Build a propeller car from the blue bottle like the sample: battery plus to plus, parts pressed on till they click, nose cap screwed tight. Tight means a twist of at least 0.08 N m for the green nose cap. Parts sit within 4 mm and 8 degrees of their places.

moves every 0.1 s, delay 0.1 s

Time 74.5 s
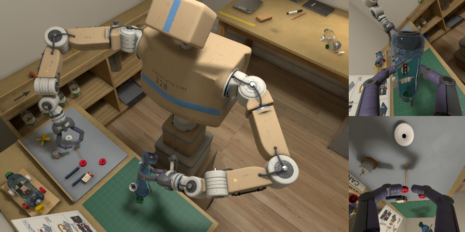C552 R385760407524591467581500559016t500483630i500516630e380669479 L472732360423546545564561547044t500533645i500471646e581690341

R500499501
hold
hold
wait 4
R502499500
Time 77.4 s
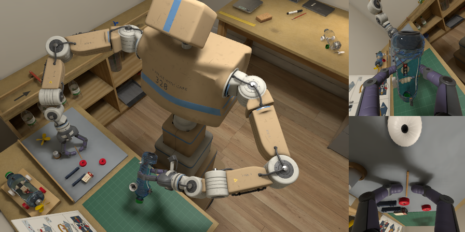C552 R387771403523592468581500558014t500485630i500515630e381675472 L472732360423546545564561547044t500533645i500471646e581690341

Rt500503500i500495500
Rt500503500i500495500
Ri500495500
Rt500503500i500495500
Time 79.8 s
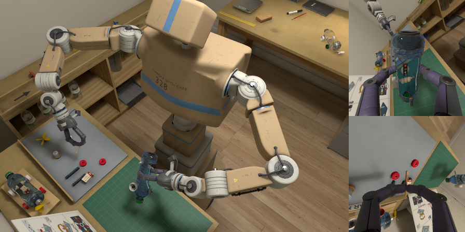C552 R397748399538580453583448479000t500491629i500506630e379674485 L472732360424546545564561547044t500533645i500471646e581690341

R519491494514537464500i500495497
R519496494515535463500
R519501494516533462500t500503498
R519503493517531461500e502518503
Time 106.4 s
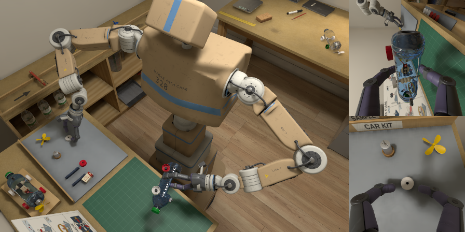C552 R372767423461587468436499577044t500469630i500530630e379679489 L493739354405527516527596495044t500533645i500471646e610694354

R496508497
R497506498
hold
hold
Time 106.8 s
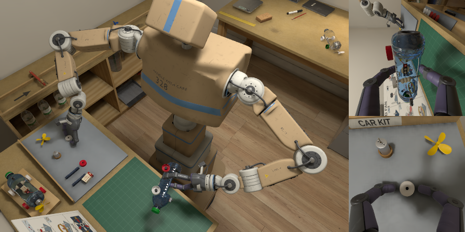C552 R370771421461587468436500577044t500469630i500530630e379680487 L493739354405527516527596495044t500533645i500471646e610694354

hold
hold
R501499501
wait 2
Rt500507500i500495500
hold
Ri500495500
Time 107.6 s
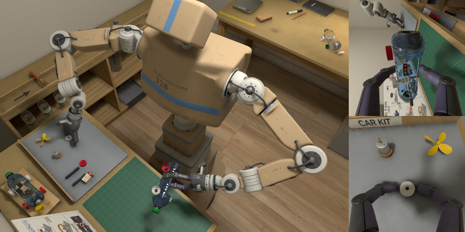C552 R370771421461587468436500577039t500473630i500528630e379680488 L493739354405527516527596495044t500533645i500471646e610694354

Rt500503500i500495500
Ri500495500
Ri500495500
Rt500502500i500495500
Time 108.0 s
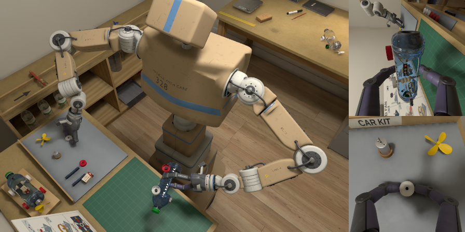C552 R370771421461587468436500577029t500477630i500522630e379680488 L493739354405527516527596495044t500533645i500471646e610694354

Rt500499500i500499500
Rt500501499i500497498
Rt500503498i500494497
Rt500504498i500493497
Ri500495499
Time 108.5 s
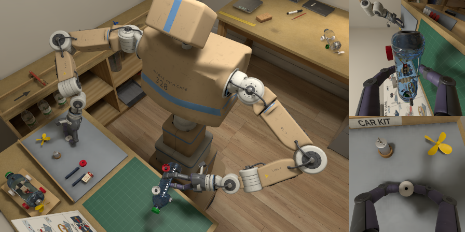C552 R370771421461587468436500577027t500477630i500520630e379680488 L493739354405527516527596495044t500533645i500471646e610694354

Rt500502500i500497500
hold
Ri500497499
R500496501
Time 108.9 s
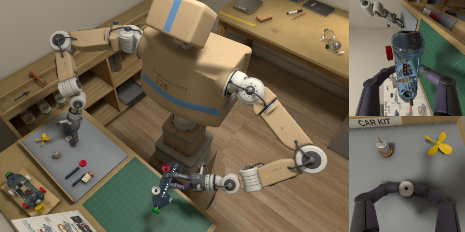C552 R370771421461587468436500577026t500477630i500520631e379680488 L493739354405527516527596495044t500533645i500471646e610694354

R500491501
R502482500
R504474498
R512472492501497499500
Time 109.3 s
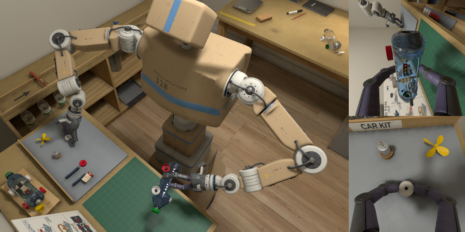C552 R371767421461586468436500577027t500477630i500520631e379679488 L493739354405527516527596495044t500533645i500471646e610694354

R522476483501493499500t500503499i500496498 L501499501
R534482473502490499500i500495498
R542488467502488499500i500496498
R547489463502486499500t500502499i500497499e510491451
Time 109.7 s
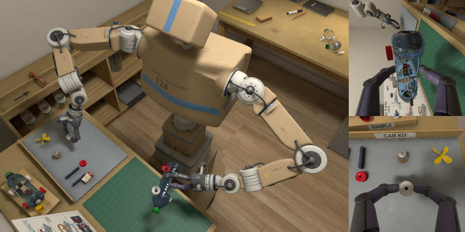C552 R379758415465587466430500571026t500477630i500520630e379674481 L493739354405527515527596495044t500533645i500471646e610694354

R549490462501485499500e513491451
R548490462501485499500
R545491465500486499500
R544493466500486499500
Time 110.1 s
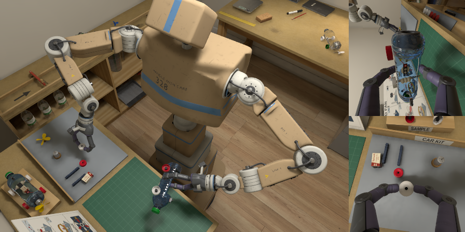C552 R398755398473588462417499556026t500477630i500520630e384671462 L493739354405527516527596495044t500533645i500471646e610694354

R544497467500486499500
R544501466500486499500
R545505464499486499500
R546509463498486500500i500496498
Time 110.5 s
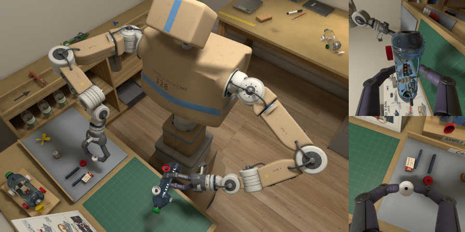C552 R416754384482589458408499538026t500477630i500520630e392671447 L494739354405527516527596495044t500533645i500471646e610694355

R546510464498485500500t500503499i500495498 Lt500485497i500525492
R547510465498485500500
R544509466498486500500t500504498i500494497
R540510469498487500500t500505498i500493497
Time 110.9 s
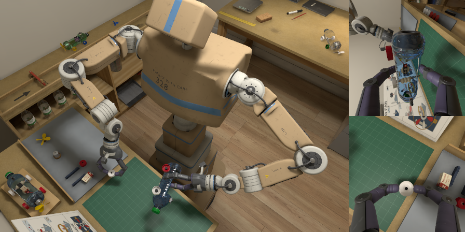C552 R435758367491588454402500518026t500477630i500520630e404675434 L494739354405527516527596495045t500533646i500472646e610694355

R537510470497488500500i500492497
R530513476497490500500
R520517485498494500500t500506498
R509520494499497500500i500492497
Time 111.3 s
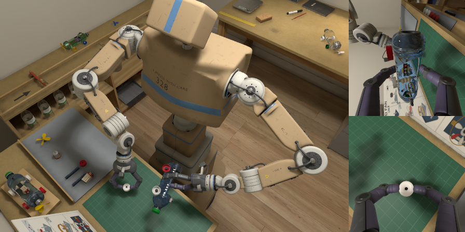C552 R449762356498587452400500503025t500478630i500520630e417680425 L494739354405527516527596495045t500533646i500472646e610694354

R502520498
R499516501t500503499i500494498
R499510502t500502499i500496499
R499504502
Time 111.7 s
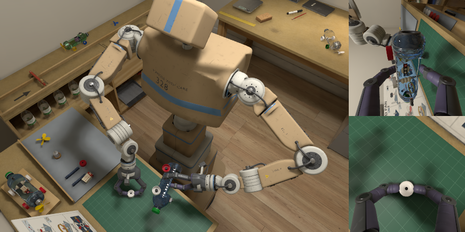C552 R453771352500587451400500499025t500478630i500520630e421686424 L494739354405527516527596495045t500533646i500472646e610694354

hold
Rt500503499i500495498
Ri500494498
Rt500504499
Rt500502500i500497499
Rt500500501i500499500
Rt500498500i500502500
Rt500495500i500504500
Rt500491500i500509500
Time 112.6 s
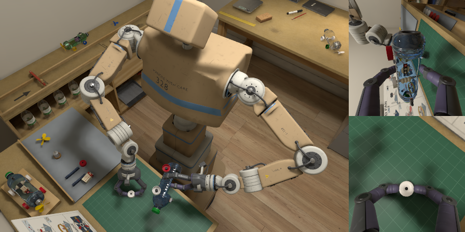C552 R453772352500587451400500499028t500477629i500521630e421686424 L494739354405527516527596495045t500533646i500472646e610694354

R500500502t500491501i500510500
Rt500492501i500510501
Rt500494502i500508501
hold
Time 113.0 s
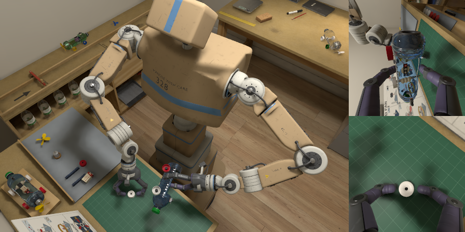C552 R453772352500587450400500499043t500469629i500529630e421686424 L494739354405527516527596495045t500533646i500472646e610694354

Rt500497503i500501501
Rt500501502i500495500
Rt500503501i500491498
Rt500505500i500489498
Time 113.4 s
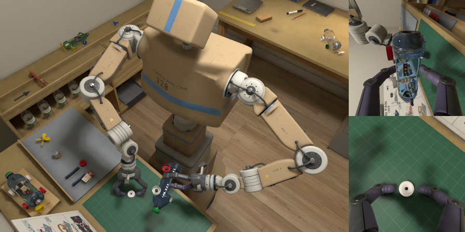C552 R453772352500587450400500499044t500469630i500529630e420686424 L494739354405527516527596495045t500533646i500472646e610694354

Rt500501500i500502501
Ri500505502
hold
Rt500500501
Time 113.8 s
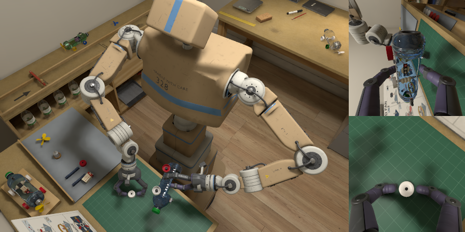C552 R454772352500587450400500499039t500470629i500526630e421686424 L494739354405527516527596495045t500533646i500472646e610694354

R498496503t500499501i500505501
R498489505
R498479508
R498469510i500501500
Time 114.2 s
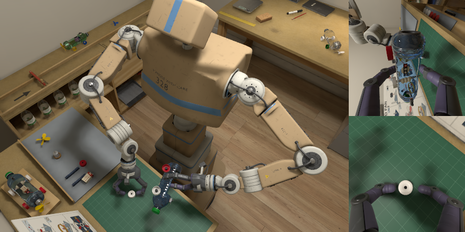C552 R453770353500587451400500499044t500470630i500531631e420685424 L493739354405527516527596495045t500533646i500472646e610694354

R493466514500502500500i500499500
R482469519500505500500
R469474525501509500500
R457481530501512500500
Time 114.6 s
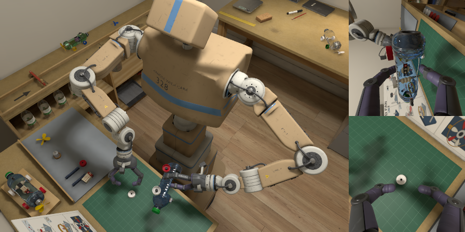C552 R448758359498587450400500504044t500469630i500530631e413677427 L494739354405527516526596495045t500533646i500472646e610694354

R452486532501513500500e469485523
R452489532501513500500
R455494530501512500500
R458500528501512500500
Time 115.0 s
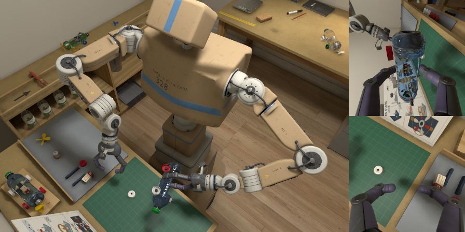C552 R430752372489587452402500521044t500469630i500530631e401671437 L493739354405527516527596495045t500533646i500472646e610694354

R459506528500512500500
R461510527500511500500
R461513527500511500500
R462512525500510501500
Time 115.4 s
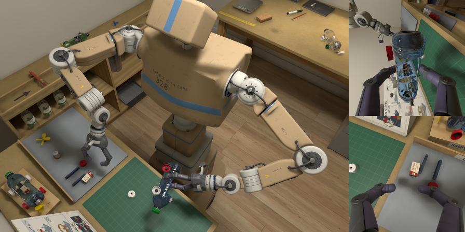C552 R413755383482587454407500537044t500469630i500530631e391672449 L494739354405527516527596495045t500533646i500472646e610694355

R466511523499509501500
R472509520499508501500
R481506514500506500500
R491502507500503500500
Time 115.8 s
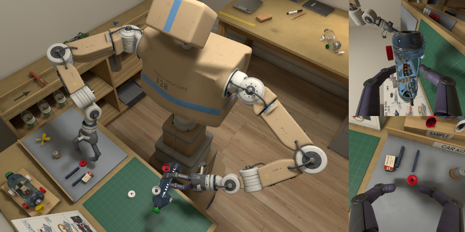C552 R401760391476587456412500547044t500469630i500530631e385676459 L493739354405527516527596495045t500533646i500472646e610694355

hold
hold
hold
hold
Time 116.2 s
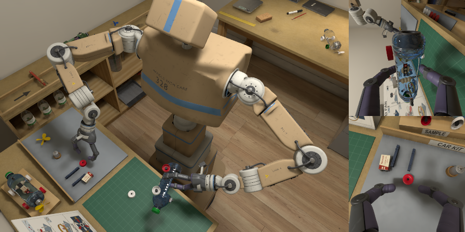C552 R398761392475587457413500549044t500469630i500530631e384676461 L493739354405527516527596495045t500533646i500472646e610694355

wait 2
R499503499
R497509497
R495514495500499500500
R494515494
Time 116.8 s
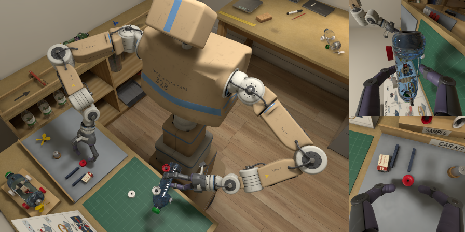C552 R398763391475587457413500549044t500469630i500530631e385677460 L494739354405527516527596495045t500533646i500472646e610694355

R494515494
R496513495499500500500
R497510496
R498506498
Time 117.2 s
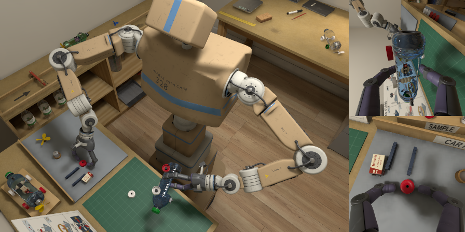C552 R395770388476587457413500548044t500469630i500530631e385682460 L493739354405527516527596495045t500533646i500472646e610694355

R499503499
hold
R500500501
hold
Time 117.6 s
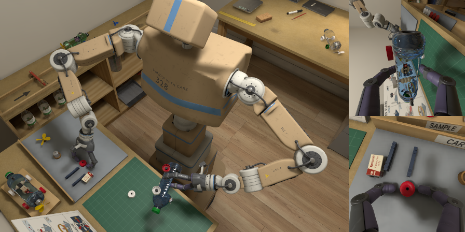C552 R395771388476586456413500548043t500470630i500530630e386683459 L494739354405527516527596495045t500533646i500472646e610694355

hold
hold
Rt500506500i500495500
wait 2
Rt500503500i500496500
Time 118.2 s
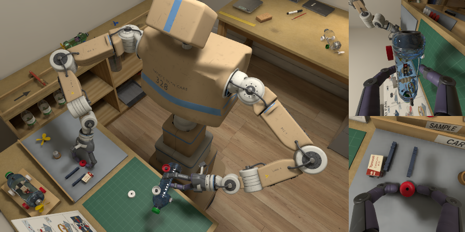C552 R395771388476586456413500548035t500475630i500526630e386683459 L493739354405527516527596495045t500533646i500472646e610694354

Ri500496501
Rt500497501i500496501
R500499502i500496501
Ri500495500
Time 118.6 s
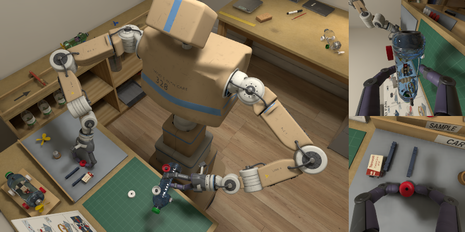C552 R395771388475586456413500548031t500475630i500523630e386683459 L494739354405527516527596495045t500533646i500472646e610694354

Rt500498500i500495500
Ri500495500
R501499501t500502500i500499500
Rt500505500i500498499
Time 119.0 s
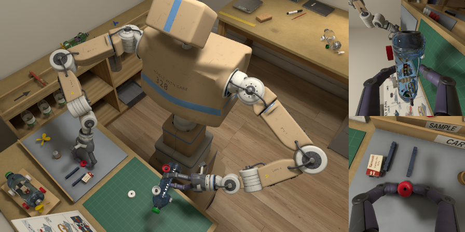C552 R395771388476587456413500548028t500473629i500518630e386683459 L493739354405527516527596495045t500533646i500472646e610694355

Rt500507498i500495497
Ri500493496
Rt500504499i500494497
Rt500503500i500495499
